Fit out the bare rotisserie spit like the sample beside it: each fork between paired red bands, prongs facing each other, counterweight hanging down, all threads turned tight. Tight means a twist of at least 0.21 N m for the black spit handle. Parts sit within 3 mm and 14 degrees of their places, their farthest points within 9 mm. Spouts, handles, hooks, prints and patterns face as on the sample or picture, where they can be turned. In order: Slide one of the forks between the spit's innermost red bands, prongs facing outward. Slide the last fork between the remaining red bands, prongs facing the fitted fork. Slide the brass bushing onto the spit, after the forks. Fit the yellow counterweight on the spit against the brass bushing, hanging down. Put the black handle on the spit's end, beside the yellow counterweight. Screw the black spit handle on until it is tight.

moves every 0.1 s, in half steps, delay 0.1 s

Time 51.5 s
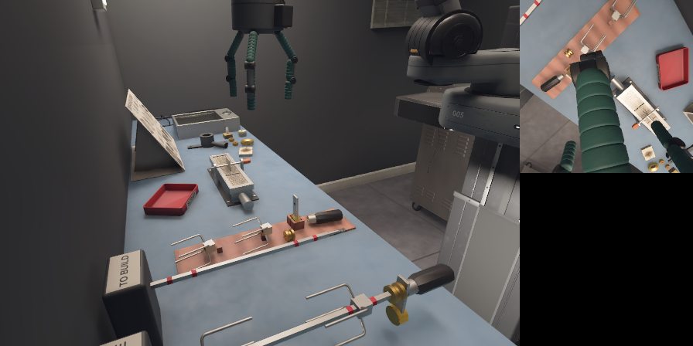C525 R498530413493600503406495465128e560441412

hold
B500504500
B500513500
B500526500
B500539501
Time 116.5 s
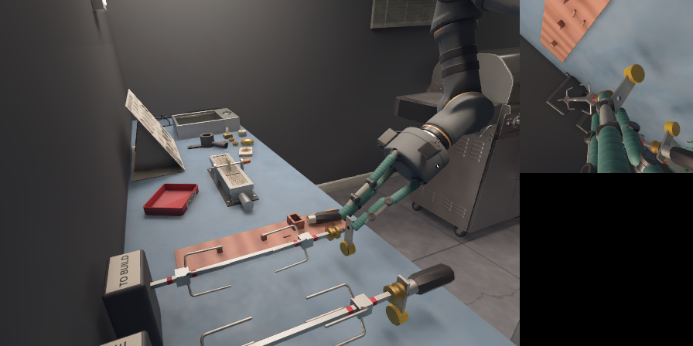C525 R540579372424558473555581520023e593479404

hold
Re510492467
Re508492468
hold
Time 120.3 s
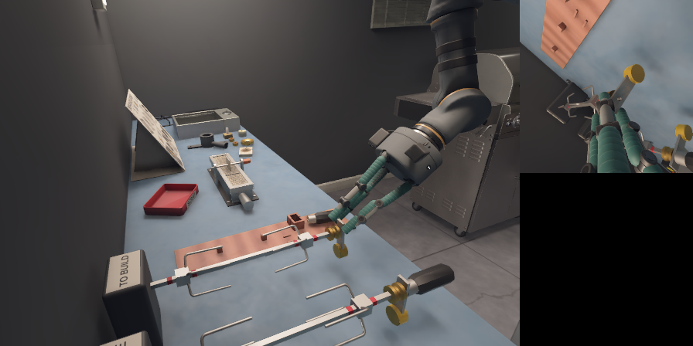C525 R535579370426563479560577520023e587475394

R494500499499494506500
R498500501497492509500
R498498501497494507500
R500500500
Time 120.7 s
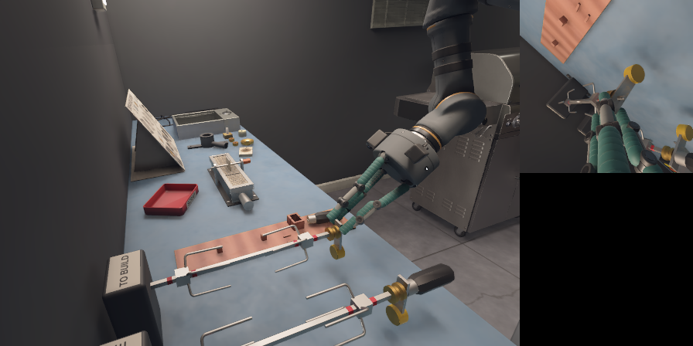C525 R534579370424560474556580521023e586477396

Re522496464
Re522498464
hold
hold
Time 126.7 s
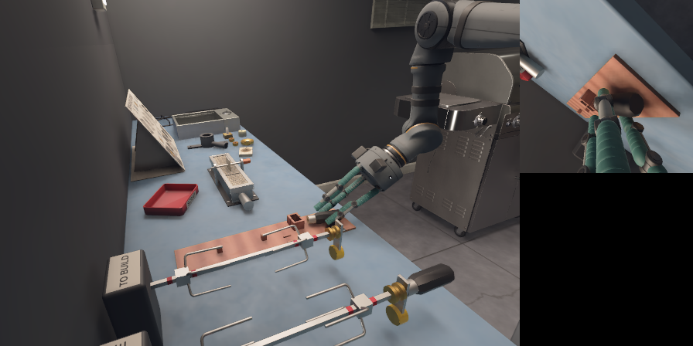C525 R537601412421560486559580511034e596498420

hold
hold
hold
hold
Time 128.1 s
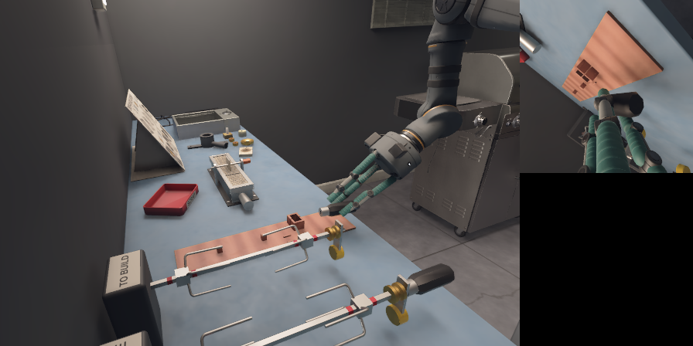C525 R544590401423560481559580515033e602487415

R542470415498486501500
R533474423498490501500
R515482435e509484470
R495490453e490490471
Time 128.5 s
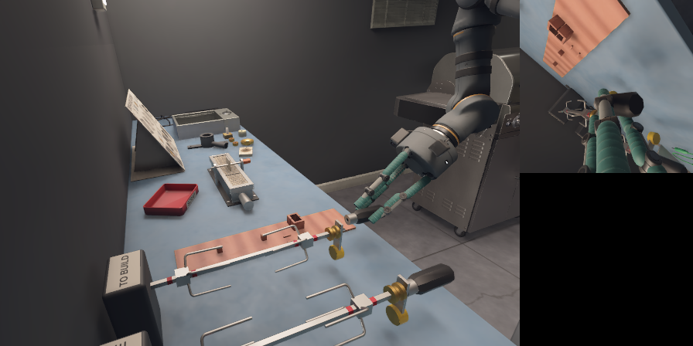C525 R553583383424560474556580520033e609481411

R482496469
R477500487
R485500495
R494500499500500500500
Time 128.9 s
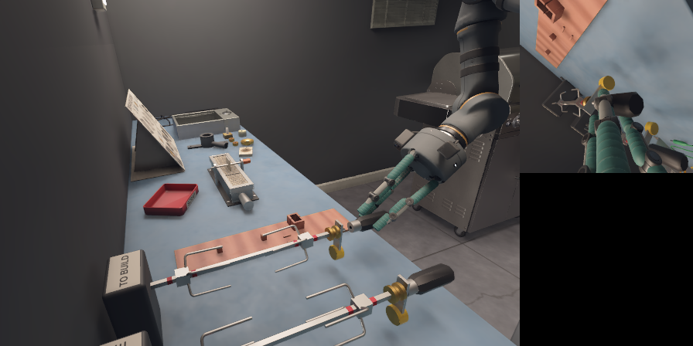C525 R551582376425560472556580521033e605480406

hold
hold
hold
hold
hold
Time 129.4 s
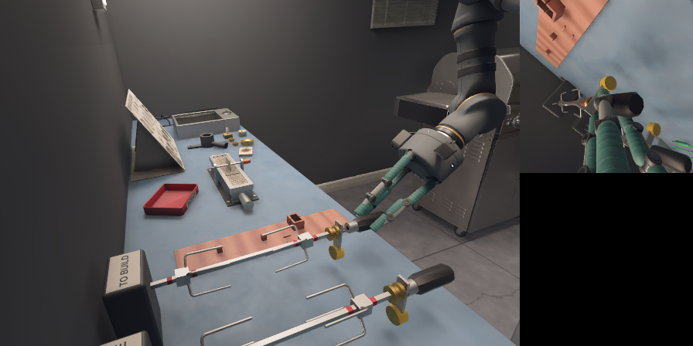C525 R550582376425560472556580521033e604480405

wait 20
R496500498
R492500496
R489500495
R489500495
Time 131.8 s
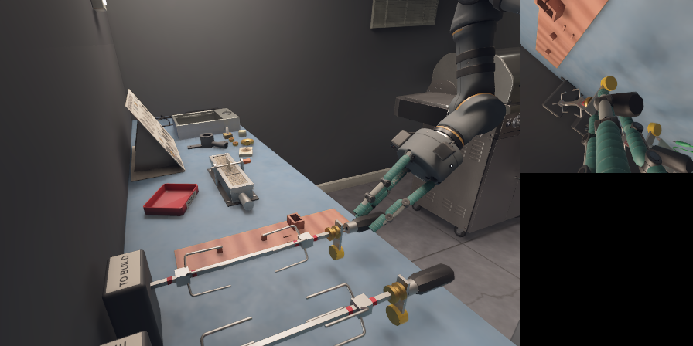C525 R549582375425560472556580520033e603480405

R491500497
R491500497
R491500497
R491500497
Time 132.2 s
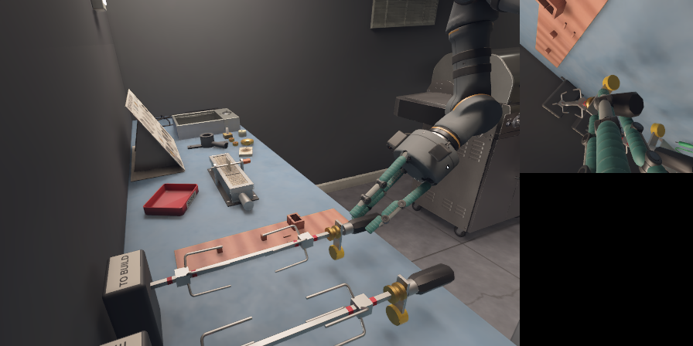C525 R547582374425560472556580520033e601480404

R493500497
R493500497500500500500
hold
R497500499
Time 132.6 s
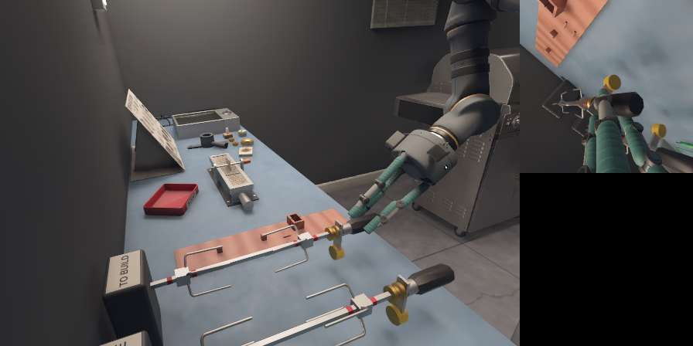C525 R546582374425560472557580521033e600480403

hold
hold
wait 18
R500500500
hold
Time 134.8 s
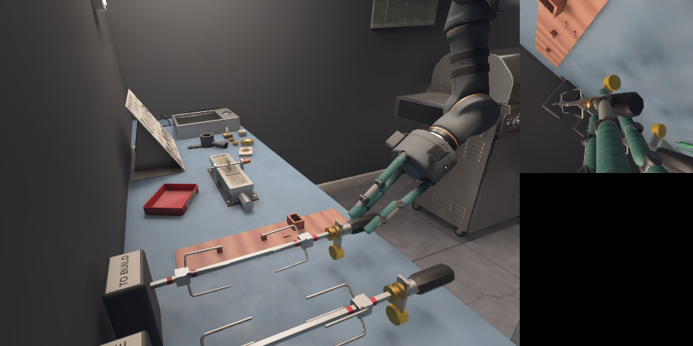C525 R546582374425560472557580521033e600479403

hold
hold
R500500500500500500523
hold
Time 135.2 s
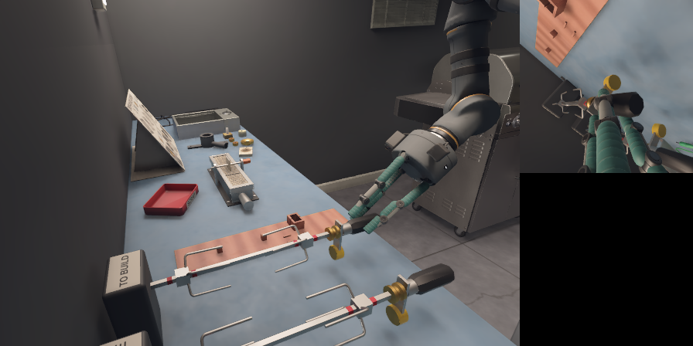C525 R546582374425560472557580521033e600480403

hold
hold
hold
hold
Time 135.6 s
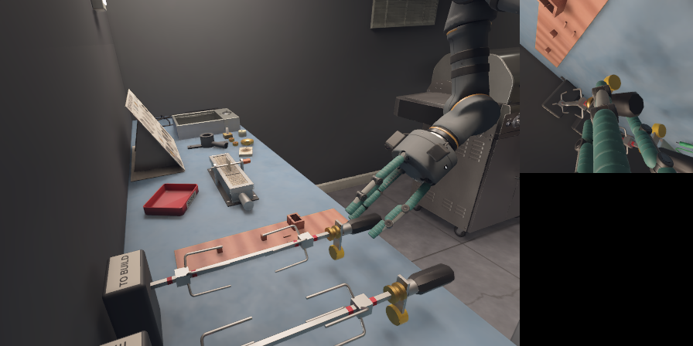C525 R546582374425560472557580521056e600480403

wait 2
R500502500498500508500
R503504501494500516500
R508506504490500528500
R511508505486500538500
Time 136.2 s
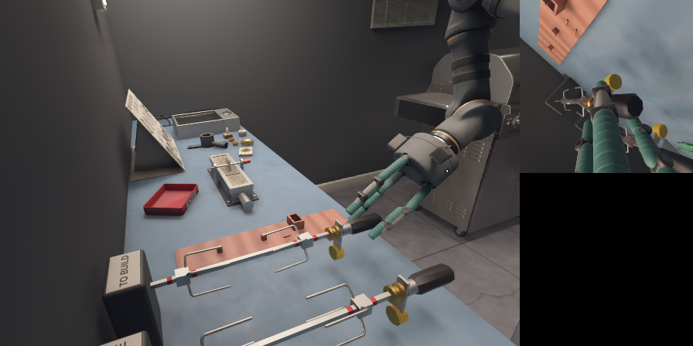C525 R546582374422555471552583519056e603484407

R513510506484500541500
R513510506485500543500
R512510504486500540500
R512508504485500539500
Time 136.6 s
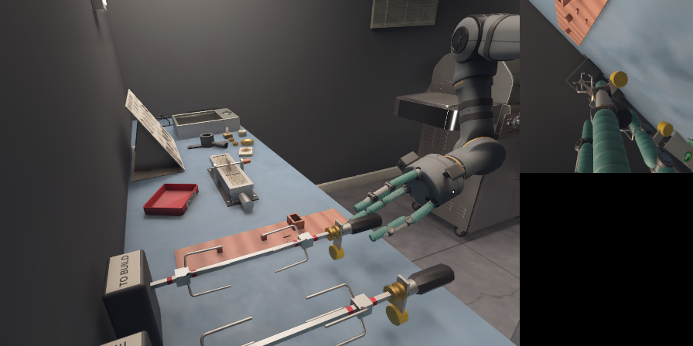C525 R549585376409526467524597509056e617510420

R511506502489500531500
R508506502494500520500
R504504499497500509500
hold
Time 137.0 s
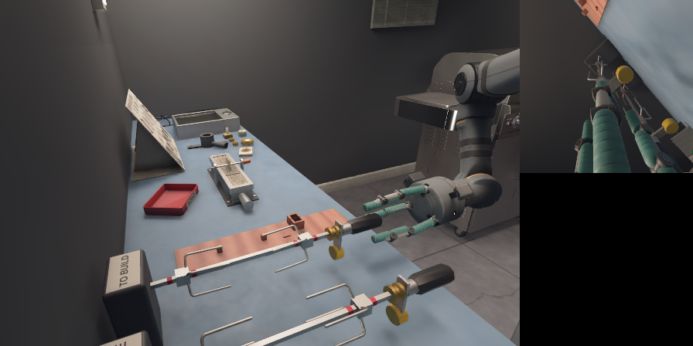C525 R552586376406501465501600501056e625530422

hold
hold
R498500501
hold
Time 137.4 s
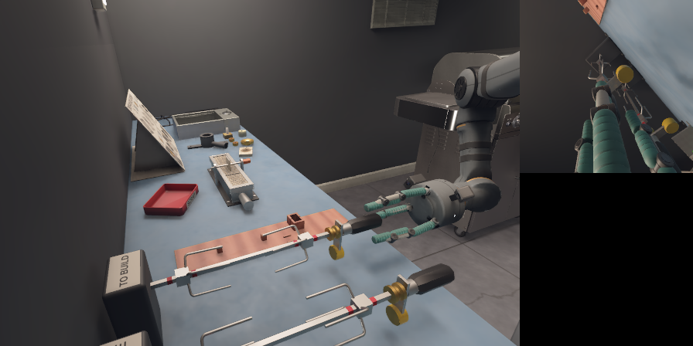C525 R552586376406500465500600500056e625532422

hold
Re506518549
Re506528561
Re506536578
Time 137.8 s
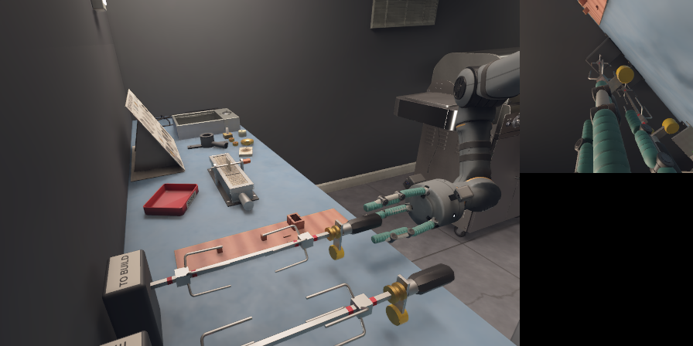C525 R552586376406500465500600501056e625531422

R503498505e501528557
Re493514533
Re487516528
Re483516525
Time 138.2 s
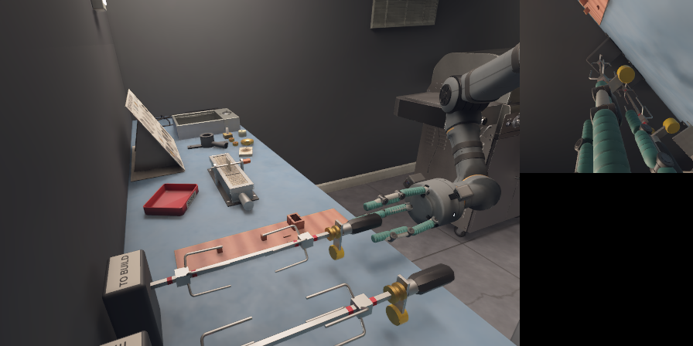C525 R552586376406500465500600500056e624537434

Re482516519
hold
hold
hold
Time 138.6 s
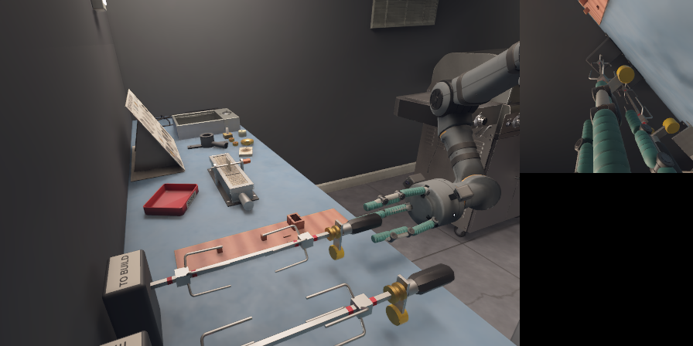C525 R552586377406500465500600500056e621540439

R500500500508500502500
R501500502519500507500
R503500501531500511500
R502502499540500514500
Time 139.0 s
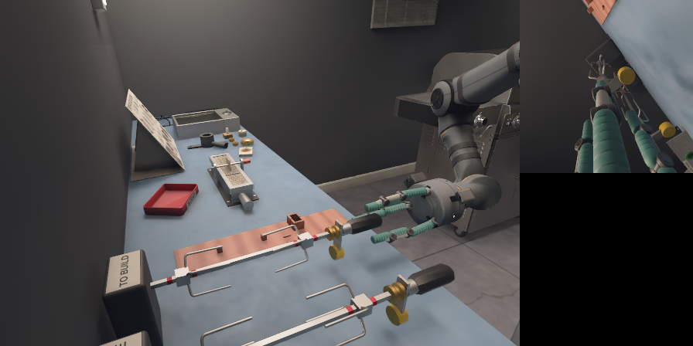C525 R552586376406500465496599510056e622540438

R500500500544500516500
R499500498546500515500
R500500500550500518500
R500500500559498521500
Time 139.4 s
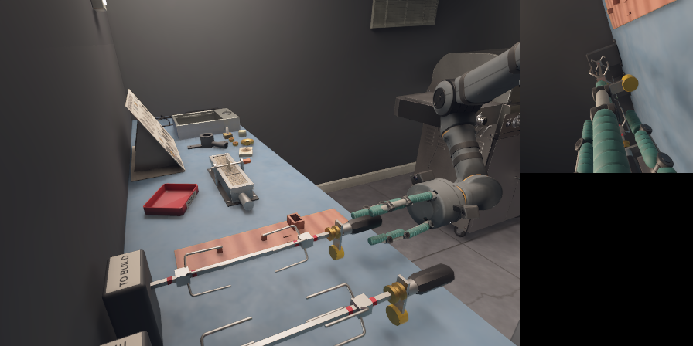C525 R552586376406501466485589543056e623540438

R500500500571498525500
R500500500582500530500
R500500500592500535500
R500500500597500535500
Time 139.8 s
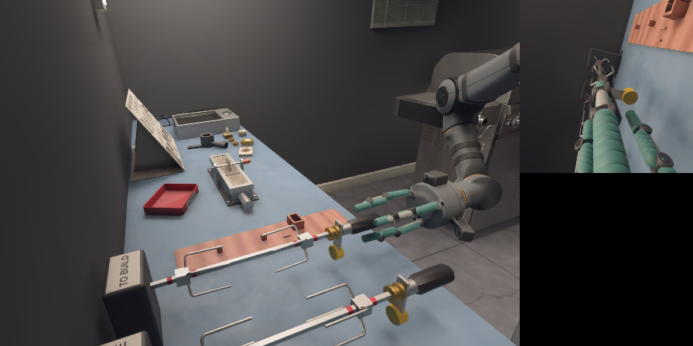C525 R552586376406500465470548582056e624539437

R500500500600500535500
R500500500600498535500
R500500500598498536500
R500500500598500536500
